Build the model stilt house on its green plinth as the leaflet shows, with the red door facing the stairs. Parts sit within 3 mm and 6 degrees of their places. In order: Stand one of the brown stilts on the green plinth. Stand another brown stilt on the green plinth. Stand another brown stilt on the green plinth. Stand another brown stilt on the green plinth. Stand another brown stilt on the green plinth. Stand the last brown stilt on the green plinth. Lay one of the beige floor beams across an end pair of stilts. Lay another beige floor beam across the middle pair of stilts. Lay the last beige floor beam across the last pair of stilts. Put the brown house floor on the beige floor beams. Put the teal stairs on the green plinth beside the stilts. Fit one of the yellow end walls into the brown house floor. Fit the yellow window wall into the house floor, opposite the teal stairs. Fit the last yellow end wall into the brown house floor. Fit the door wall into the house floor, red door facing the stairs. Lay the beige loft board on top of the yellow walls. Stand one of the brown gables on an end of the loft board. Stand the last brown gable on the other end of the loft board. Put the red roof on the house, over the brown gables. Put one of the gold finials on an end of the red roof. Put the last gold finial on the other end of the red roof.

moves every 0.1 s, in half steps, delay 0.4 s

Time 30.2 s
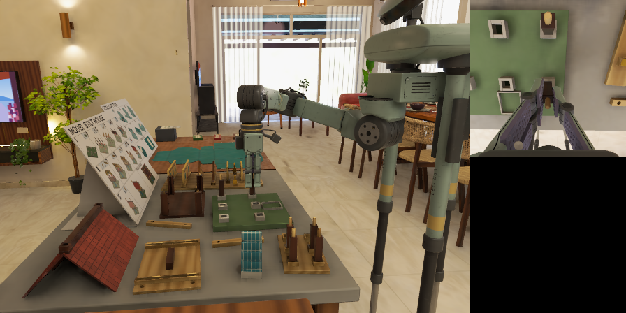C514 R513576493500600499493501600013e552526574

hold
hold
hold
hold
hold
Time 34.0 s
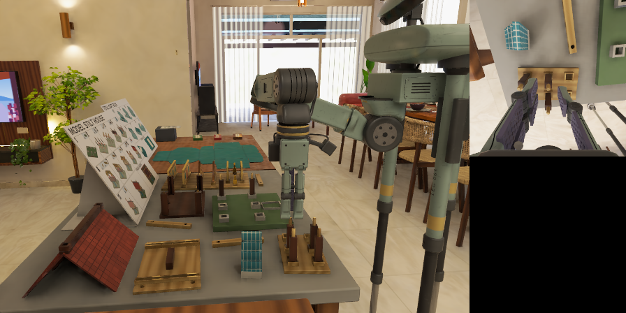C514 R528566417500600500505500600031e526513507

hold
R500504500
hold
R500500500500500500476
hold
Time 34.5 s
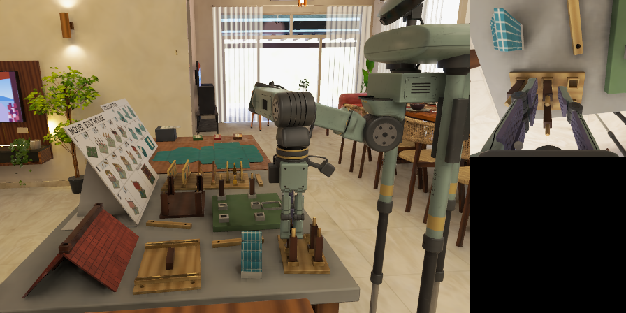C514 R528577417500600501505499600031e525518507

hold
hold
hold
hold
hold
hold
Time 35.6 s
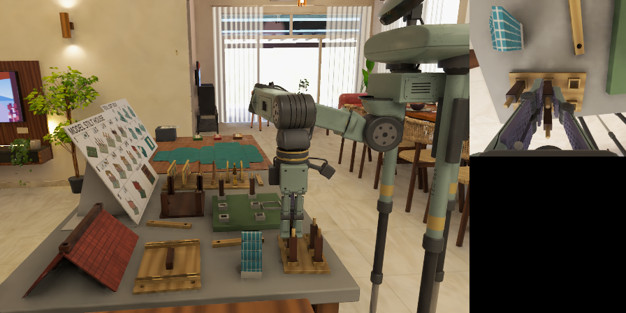C514 R529578417500600500505500600013e525518507

R485474521500498500500
R471480541
R460486559500496500500
R452490571500496500500
R445494579500494500500
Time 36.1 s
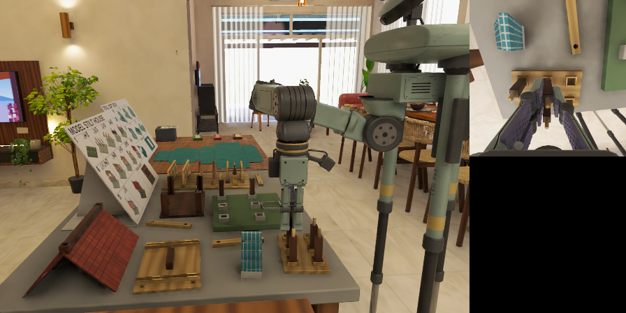C514 R528573418500600500505500600013e525516508

R442498586502494499500
R442500586502494499500
R442502582
R441502584501496502500
R442502586501494502500
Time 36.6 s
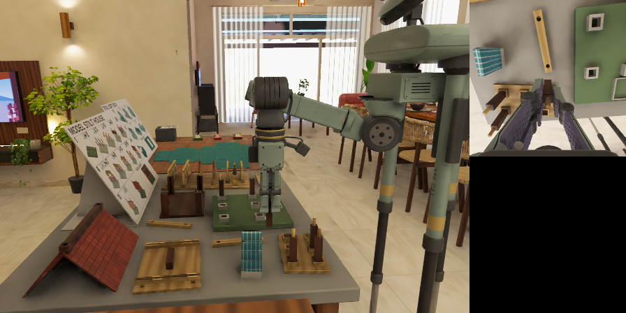C514 R517569434500600500502500600013e526516523

R441504584500494500500
R446504574500496500500
R453504565503496501500
R469502549
R481502530500498500500
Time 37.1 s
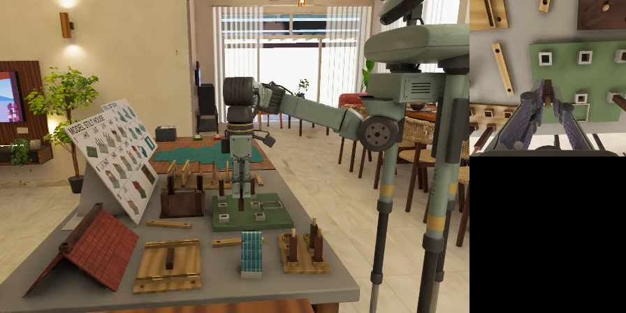C514 R502570457500600500497500600013e531520542

R491502512
hold
R500500500
hold
R500502500
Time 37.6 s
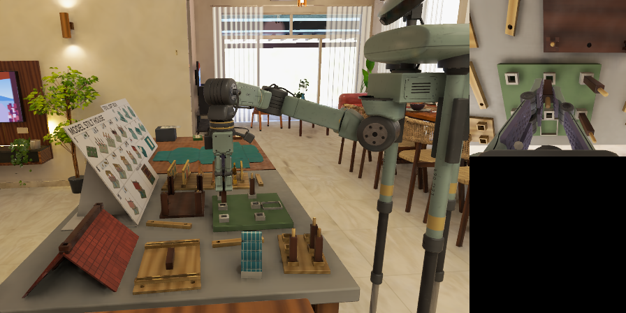C514 R492570472500600500493500600013e534522550

R500508500
R500514500
R500516500
R500516500
R500516500
R500516500
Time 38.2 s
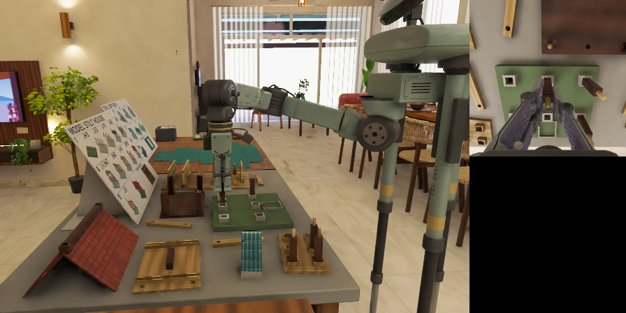C514 R491572472500600500493500600013e534523551

R500510500
hold
hold
R500502500500500500515
hold
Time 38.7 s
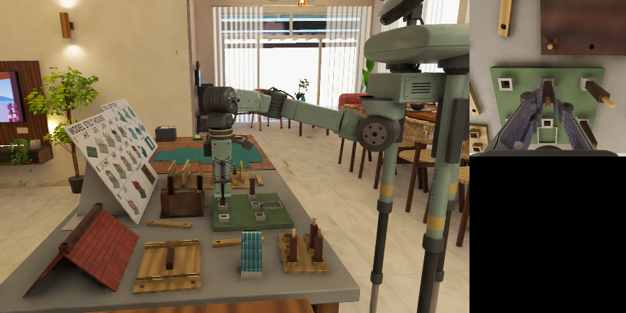C514 R491576472500600500493500600013e534525551

hold
hold
hold
hold
hold
hold
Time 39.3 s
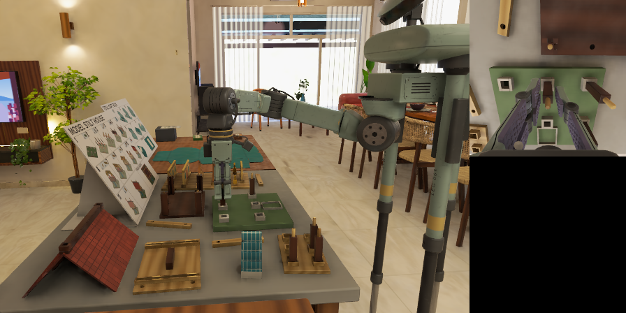C514 R491576472500600500493500600027e534525551

R500482500
R500464500500500500503
R502450499
R502450496
R508452490500502500500
R518458480
R536472460500502500500
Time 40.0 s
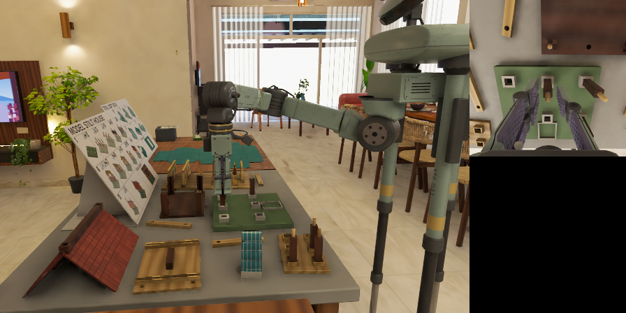C514 R491571472500600500493500600029e534523551

R553482440500504500500
R567490425500504500500
R574496421500504500500
R576502417500506500500
R575508415500506500500
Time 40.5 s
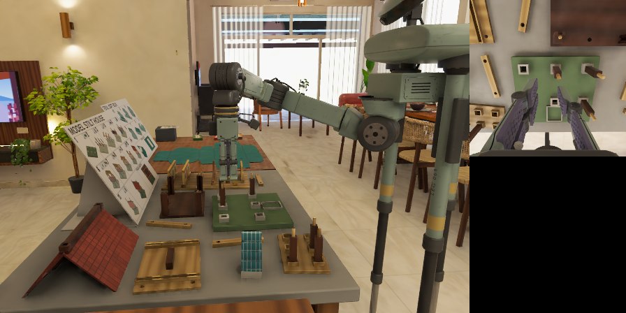C514 R497560466500600500495500600031e534517547

R577510414499504498500
R576512417499504498500
R578512416499506498500e492484423
R576514417500506500500e495484421
R569512421500504500500e495494421
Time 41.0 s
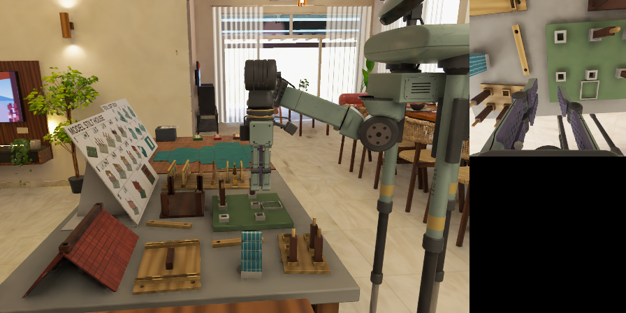C514 R516561444499600501500499600031e530512534

R561512431499504498500e488524426
R543510451e489530446
R526510470
R513504487498500501500
hold
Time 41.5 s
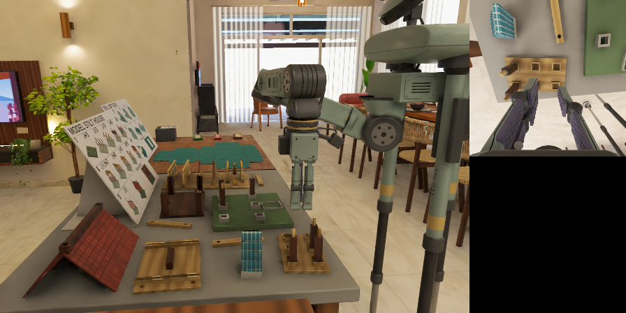C514 R536564422500600501504499600031e528509513

hold
hold
hold
R500516500
R498534501
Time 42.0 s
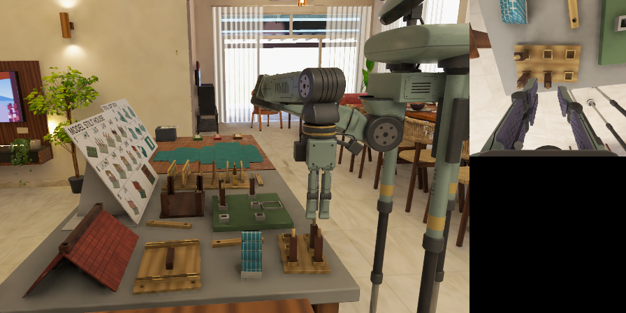C514 R541565416500600501505500600031e527513505

R498546501
R500548500
R500540500
R500528500
R500514500
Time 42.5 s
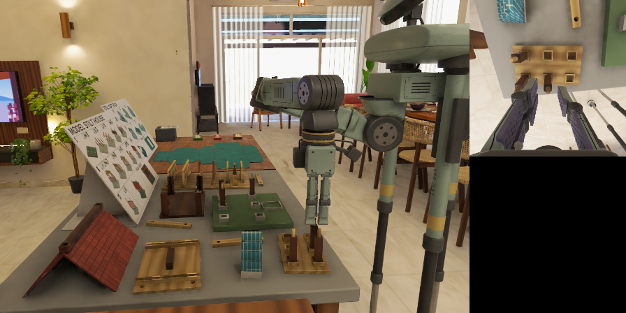C514 R541570416500600500505500600031e526514505

hold
R500500500500502500500
R500500500500502500476
hold
hold
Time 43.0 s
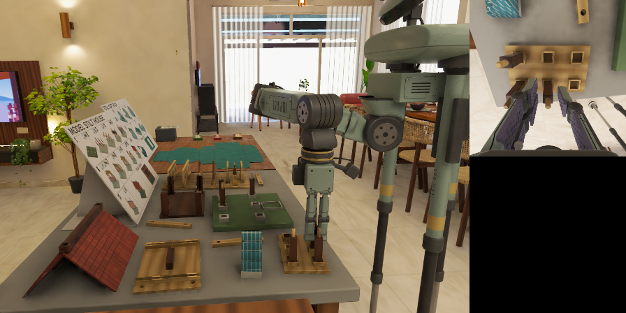C514 R541578416500600500505500600031e525519505

hold
hold
hold
hold
hold
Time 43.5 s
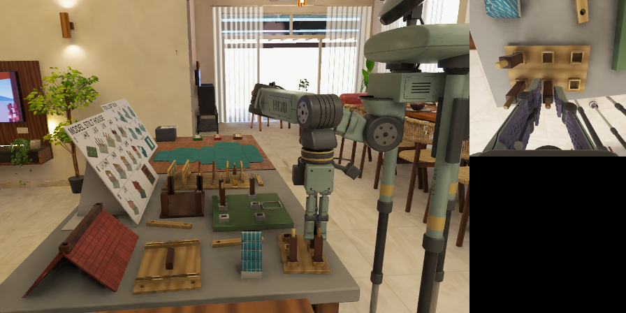C514 R541578416500600500506500600015e525518505

hold
hold
R500484500
R499472503
R496470509
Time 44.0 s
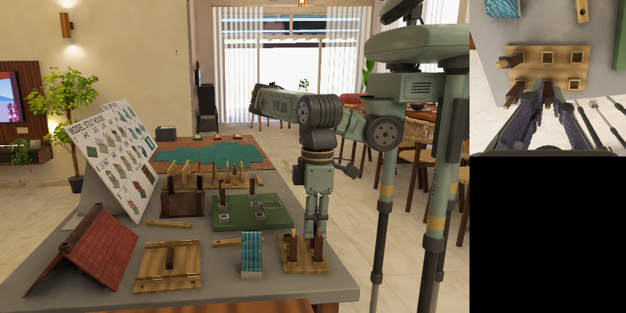C514 R541578416500600500506500600013e525518505

R489476521500498500500
R480482540500496500500
R470486562500496500500
R464490575500496500500
R460494585502496499500
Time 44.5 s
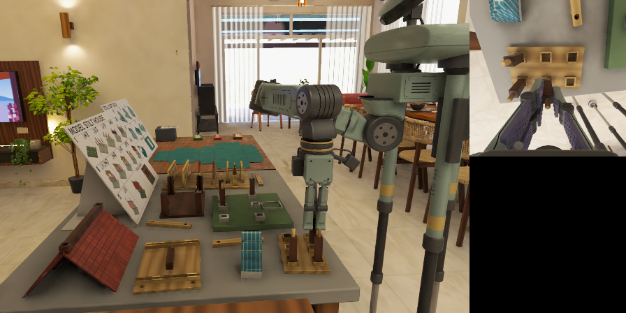C514 R540573418500600500506500600013e525516506

R458496586502494499500
R458500586502494499500
R458502586500496500500
R456502587500496500500
R457502588500494500500
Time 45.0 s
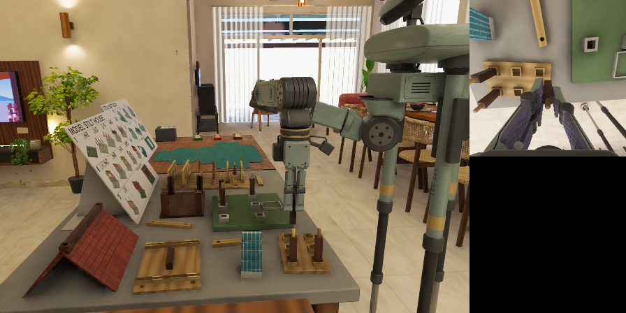C514 R532570436500600500502500600013e526517524

R457502588503494501500
R463504578503496501500
R467504569502496499500
R474502550
R485502530
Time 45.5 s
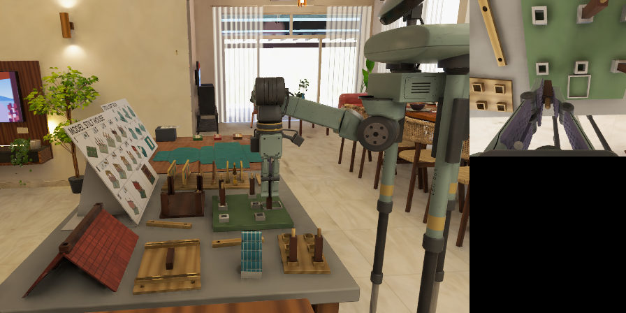C514 R520570460500600499496501600013e532521547

R494502513501500502500
hold
hold
hold
R500506500
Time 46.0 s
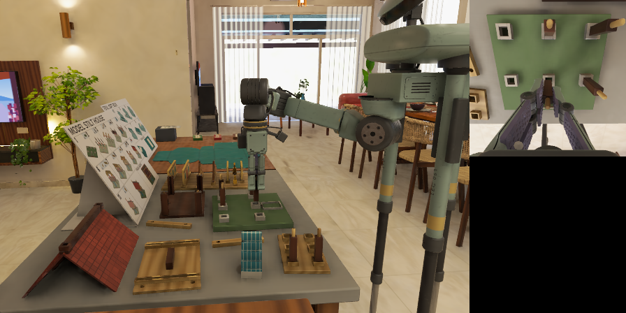C514 R514571474500600500494500600013e539525559

R500512500498498501500
R502516499
R502516499
R500516500
R500516500
R500510500
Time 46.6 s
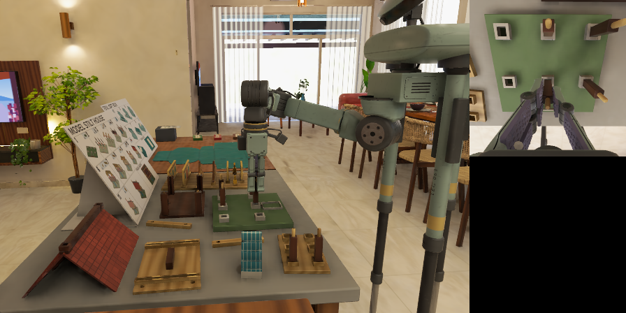C514 R514573474500600500493500600013e539525560

hold
hold
R500500500500500500515
hold
hold
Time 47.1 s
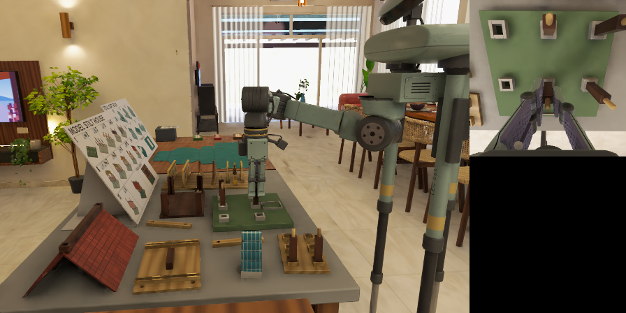C514 R514576474499600500493500600013e539527560

hold
hold
hold
hold
hold
hold
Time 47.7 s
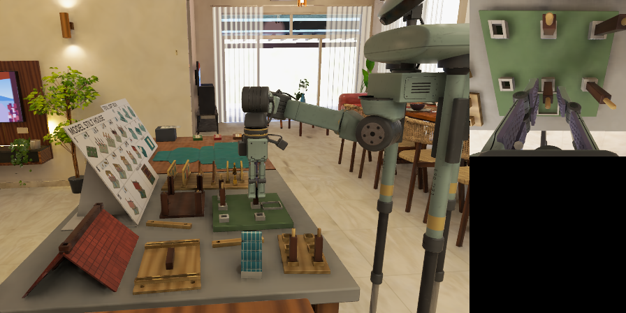C514 R514576474499600500493500600028e539527560

R500482500500500500503
R500462500
R500450500
R499446498
R503450489
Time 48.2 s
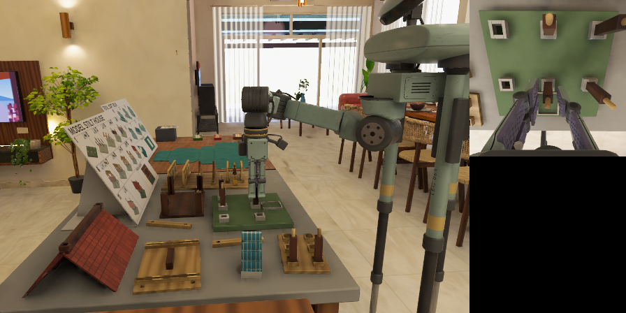C514 R514576474499600500493500600028e539527560

R506460475500502500500
R511472449500504500500
R516482425
R519492407502504499500
R521498399500506500500
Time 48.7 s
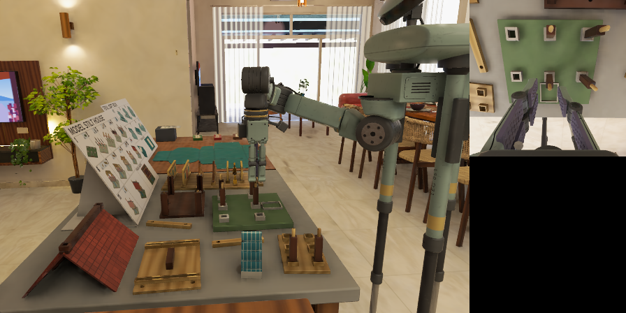C514 R514563472499600499493501600031e539521558

R521504394500506500500
R522506393500504500500
R524510395500504500500
R522512393497504499500
R521514394497506499500
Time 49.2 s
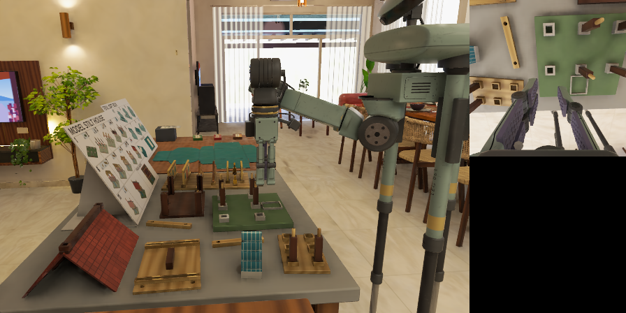C514 R519559450500600500498500600031e532515540

R521514399498506501500
R520514404
R517512415498504501500
R511512440
R508510463
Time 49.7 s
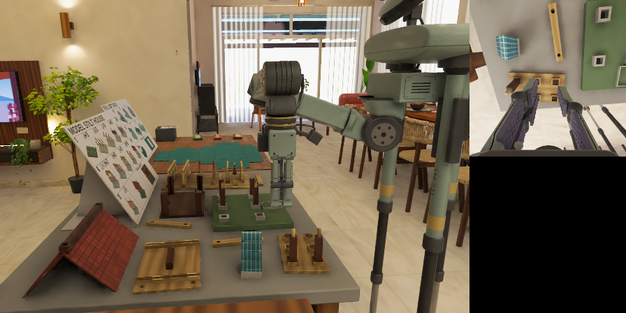C514 R524562421501600501502499600031e526513513

R502504485
hold
hold
hold
hold
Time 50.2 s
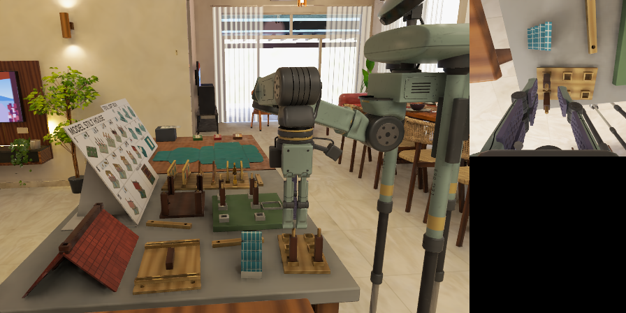C514 R528565405500600500505500600031e527515495

R500518500
R502536499
R500546500
R500548500
R501540502
